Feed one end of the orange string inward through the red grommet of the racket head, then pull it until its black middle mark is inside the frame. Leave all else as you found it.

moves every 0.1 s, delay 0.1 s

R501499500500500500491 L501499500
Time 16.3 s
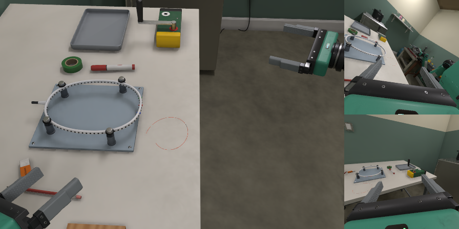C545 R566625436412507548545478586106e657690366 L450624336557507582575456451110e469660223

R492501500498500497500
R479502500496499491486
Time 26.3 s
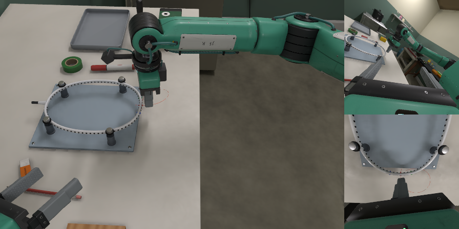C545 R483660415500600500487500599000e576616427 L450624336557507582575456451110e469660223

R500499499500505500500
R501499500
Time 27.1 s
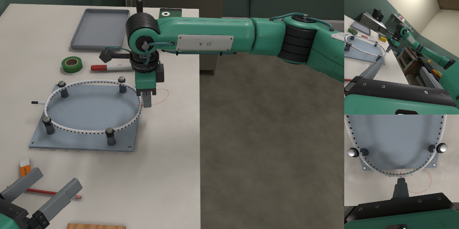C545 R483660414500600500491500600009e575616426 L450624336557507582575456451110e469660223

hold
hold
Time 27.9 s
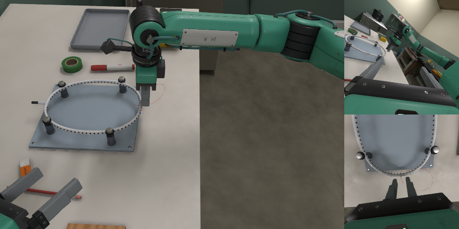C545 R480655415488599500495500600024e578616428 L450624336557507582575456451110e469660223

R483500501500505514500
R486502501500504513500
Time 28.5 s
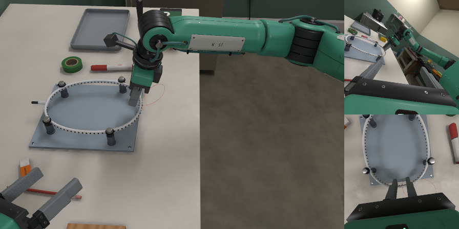C545 R473656415470595500502500600024e581619429 L450624336557507582575456451110e469660223

R501506500500500501491
R501512500500501501488
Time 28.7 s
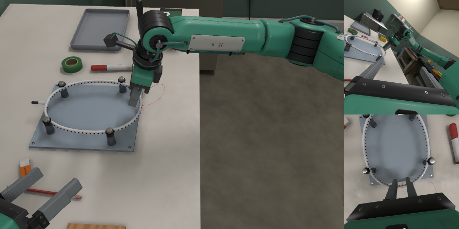C545 R473658415469595500502500600012e581620429 L450624336557507582575456451110e469660223

R501512500
R501508501
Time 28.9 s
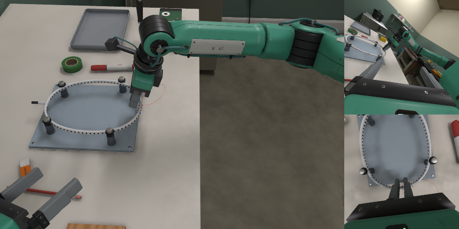C545 R473660415469595501503500600012e581622429 L450624336557507582575456451110e469660223

hold
R502501500
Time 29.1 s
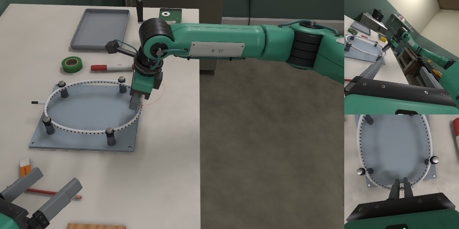C545 R473661415469595501503500600012e582622429 L450624336557507582575456451110e469660223

R502499500500500500488
hold
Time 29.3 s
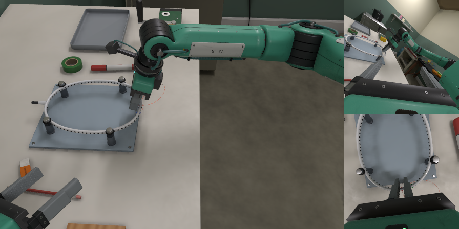C545 R473661415469595501503500600000e582622429 L450624336557507582575456451110e469660223

R500499500
R496499500501500501500
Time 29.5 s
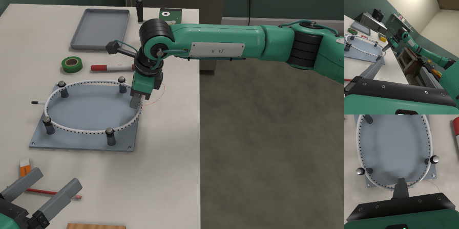C545 R473661415469595501503500600000e582622429 L450624336557507582575456451110e469660223

R490498500
R481498500502500501500
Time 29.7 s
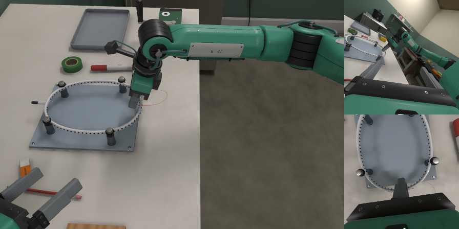C545 R471661415469595501503499600000e580622428 L450624336557507582575456451110e469660223

R473498500503500502500
R467498501504501502500
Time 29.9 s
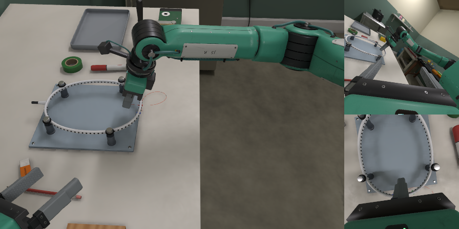C545 R465661415468595503503498600000e575621425 L450624336557507582575456451110e469660223

R463499502505501502500
R461500501504500502500
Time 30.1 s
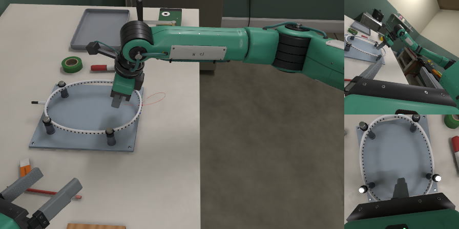C545 R457661415467594506503494600000e568619421 L450624336557507582575456451110e469660223

R461500501504500502500
R461499502504501502500
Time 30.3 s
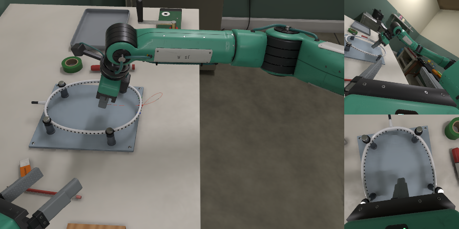C545 R446662416466593509503491600000e560617415 L450624336557507582575456451110e469660223

R462500502504501502500
R469500501503501502500
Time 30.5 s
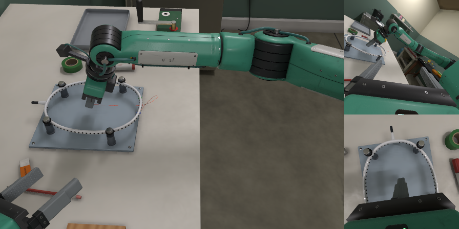C545 R439662416465593511504490599000e552615408 L450624336557507582575456451110e469660223

R477500501503500502500
R485499501502500502500
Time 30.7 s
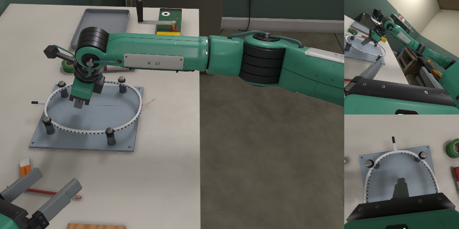C545 R434662416464593513504488599000e547613402 L450624336557507582575456451110e469660223

R491499501
R496499500
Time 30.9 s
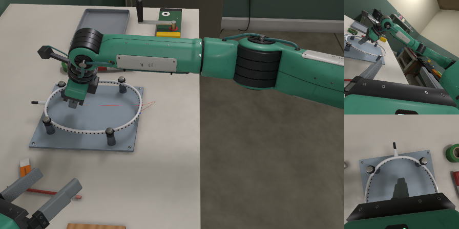C545 R431662416464592513505488599000e544612399 L450624336557507582575456451110e469660223

hold
hold
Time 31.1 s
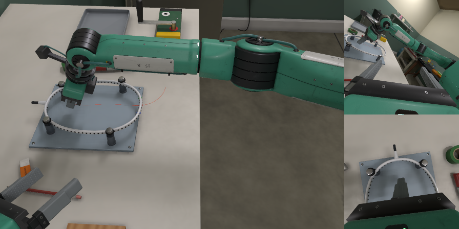C545 R430662416463592513505488599000e544612398 L450624336557507582575456451110e469660223

hold
hold
hold
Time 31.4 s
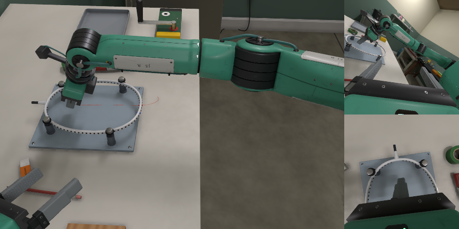C545 R431662416463592513505488599000e544612398 L450624336557507582575456451110e469660223

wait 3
R502498499500500500516
hold
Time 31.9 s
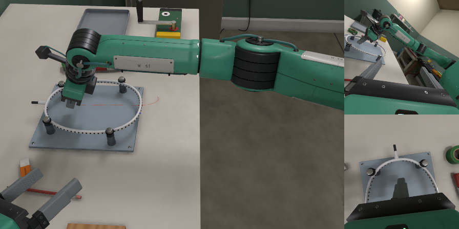C545 R431662416463592513505488599000e544612398 L450624336557507582575456451110e469660223

hold
R502499500
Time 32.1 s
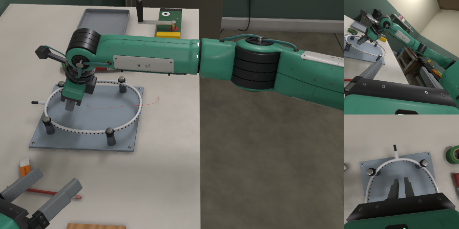C545 R431662416463592513505487599016e544612398 L450624336557507582575456451110e469660223

R503493500500500500514
R504483499
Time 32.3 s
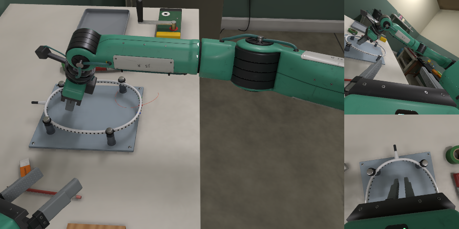C545 R431662416464592513505487599030e544612398 L450624336557507582575456451110e469660223

R507472497500500501520
R512464496
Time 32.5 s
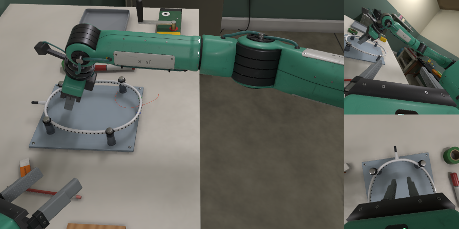C545 R432654415463592514505487599050e545610401 L450624336557507582575456451110e469660223

R516462495500500500500
R517466494
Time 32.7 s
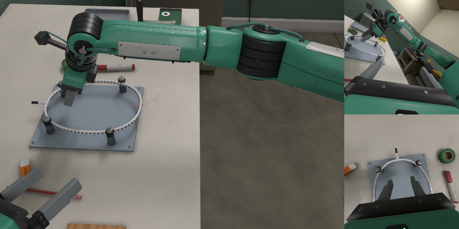C545 R436646414463592514505487599050e549607405 L450624336557507582575456451110e469660223

R517471493
R516478494
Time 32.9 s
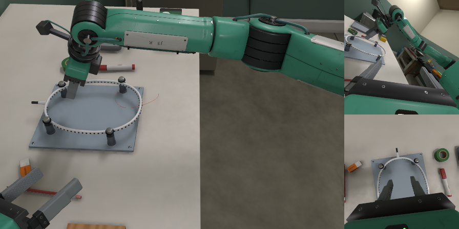C545 R439641413463592514505487599050e551605409 L450624336557507582575456451110e469660223

R512486496
R507493498
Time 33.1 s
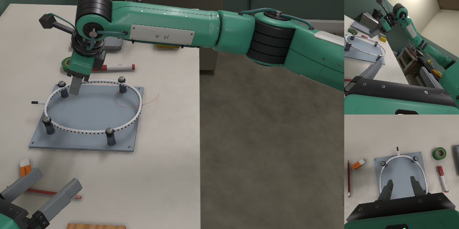C545 R441638412463592514505487599050e553604411 L450624336557507582575456451110e469660223

hold
hold
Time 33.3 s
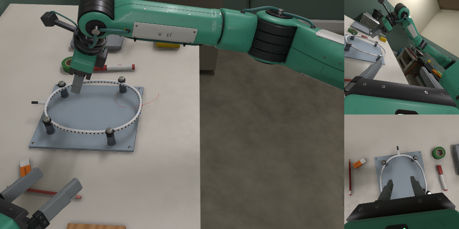C545 R441638412463592514505487599050e554604411 L450624336557507582575456451110e469660223

hold
R504500500499500500474
R509501500498500499500
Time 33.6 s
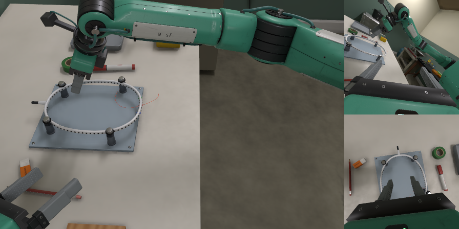C545 R441638412463592513505488599035e554604411 L450624336557507582575456451110e469660223

R519506501497500498500
R530510502496499498500e522516518
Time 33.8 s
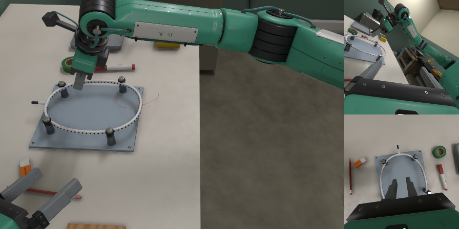C545 R443639412464593512505489599024e556605414 L450624336557507582575456451110e469660223

R539515503496499498500e531522523
R545518503496499498500
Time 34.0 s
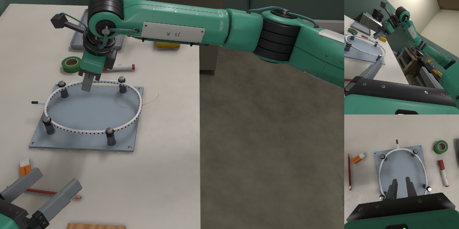C545 R450642413465593509504491600024e563610419 L450624336557507582575456451110e469660223

R545521503496499498500
R543522503496499498500
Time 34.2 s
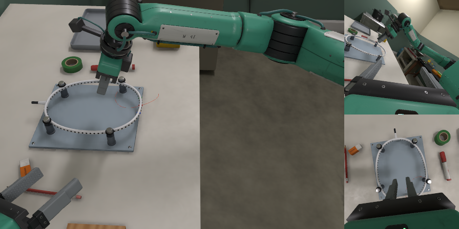C545 R460646413466594507503494600024e571614424 L450624336557507582575456451110e469660223

R534521502496500498500
R523518501496500498500
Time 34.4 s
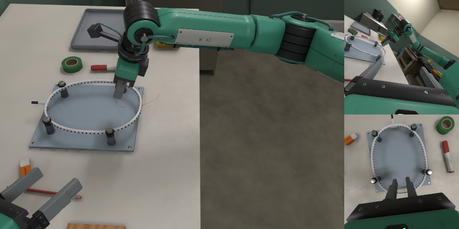C545 R468651414467594504503496600024e578618428 L450624336557507582575456451110e469660223

R513513500
R507508500498499499500
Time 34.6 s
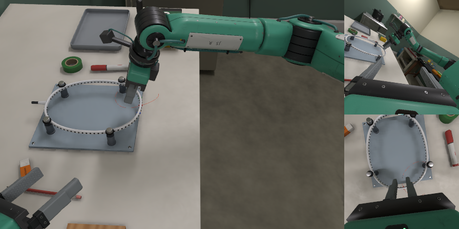C545 R472654414469595502503499600024e581620429 L450624336557507582575456451110e469660223

hold
hold
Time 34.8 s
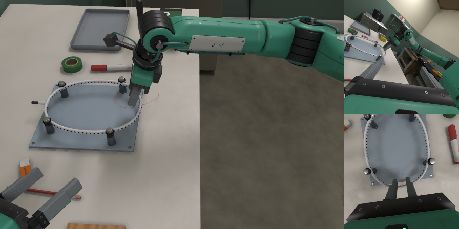C545 R473656414469595500502500600024e581620429 L450624336557507582575456451110e469660223

R501499500
hold
R501501500500500500492
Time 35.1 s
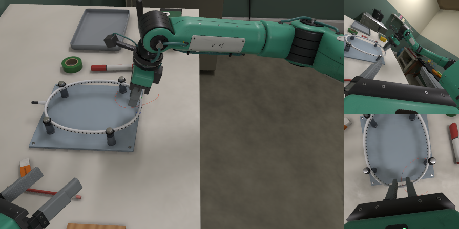C545 R473656414469595500502500600024e581620429 L450624336557507582575456451110e469660223

R500506499
R499512498500501500496
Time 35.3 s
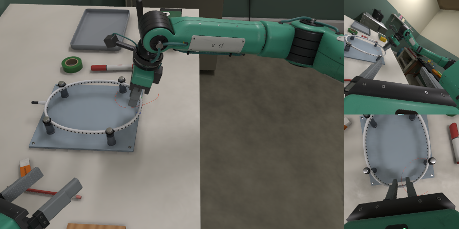C545 R473657414469595500502500600016e581621429 L450624336557507582575456451110e469660223

R499513499
R501510500
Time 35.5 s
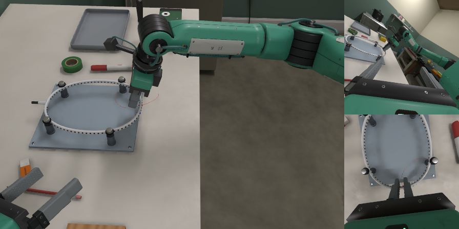C545 R472660414470595501503500600012e581622428 L450624336557507582575456451110e469660223

R502505500
hold
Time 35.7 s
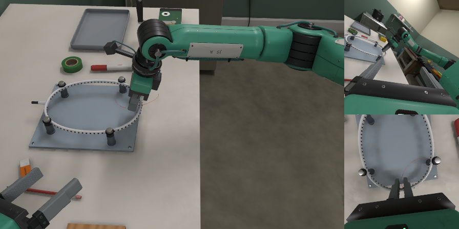C545 R473662414469595501503500600012e581623428 L450624336557507582575456451110e469660223

hold
R501499499500500500488
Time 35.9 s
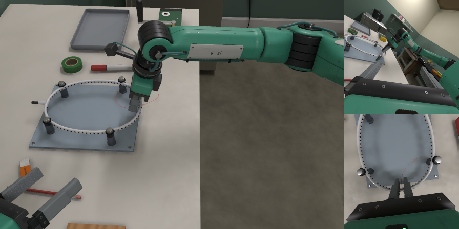C545 R473662414469595501503500600012e581623428 L450624336557507582575456451110e469660223

hold
hold
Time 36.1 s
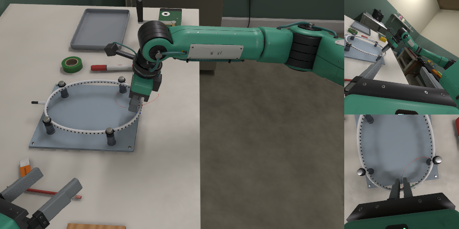C545 R472662414470595501503500600000e581623428 L450624336557507582575456451110e469660223

hold
R500499501500500501500
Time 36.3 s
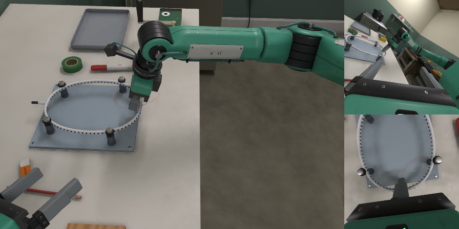C545 R472662414470595501503500600000e581623428 L450624336557507582575456451110e469660223

R497498501501500503500
R494497501501500505500
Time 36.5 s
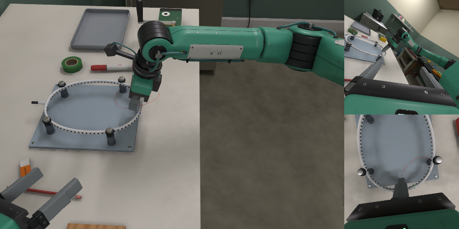C545 R472662414469595501503500600000e581623428 L450624336557507582575456451110e469660223

R492496502500500506500
R493496502500500506500
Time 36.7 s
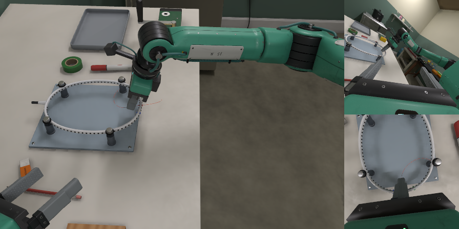C545 R470661414464593501503500600000e581624428 L450624336557507582575456451110e469660223

R495497501500500505500
R497498500
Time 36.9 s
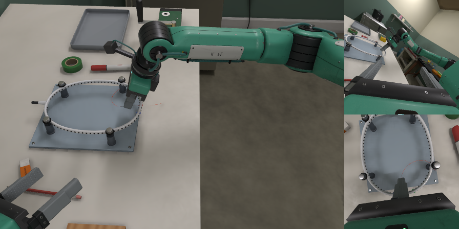C545 R469661415461592501503500600000e582624428 L450624336557507582575456451110e469660223

R499499501500500501500
hold
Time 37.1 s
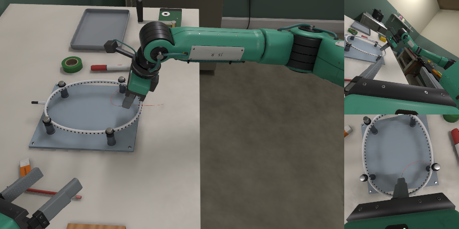C545 R468661415460592501503500600000e581624428 L450624336557507582575456451110e469660223

R502499500
hold
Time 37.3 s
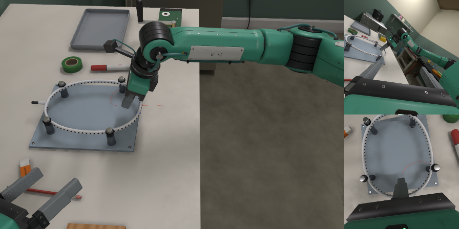C545 R468661415460592501503500600000e582624428 L450624336557507582575456451110e469660223

R501499500500500500516
R501499500
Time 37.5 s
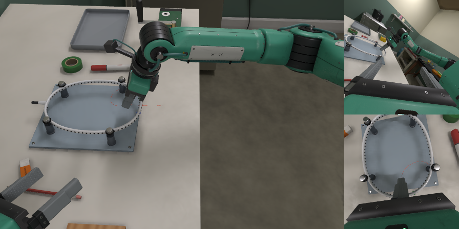C545 R468661415460592501503500600000e581624428 L450624336557507582575456451110e469660223

hold
hold
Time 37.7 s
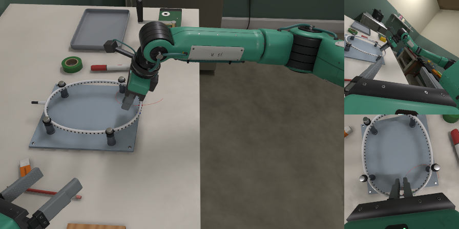C545 R468661415460592501503500600016e581624428 L450624336557507582575456451110e469660223

R502493500500500501514
R503483499
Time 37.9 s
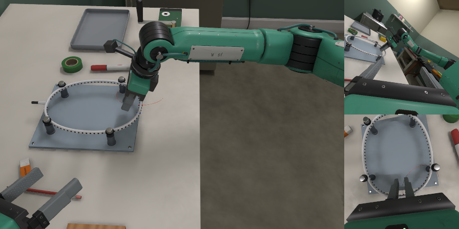C545 R468660415460592501503500600026e582624428 L450624336557507582575456451110e469660223

R506472497500500500520
R511464495
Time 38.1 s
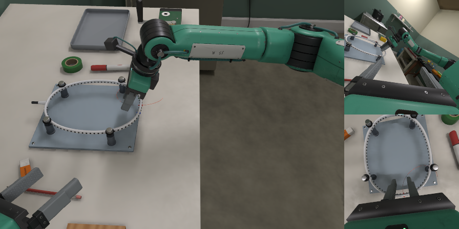C545 R469656414459591501503500600041e582621429 L450624336557507582575456451110e469660223

R514463493
R516465493
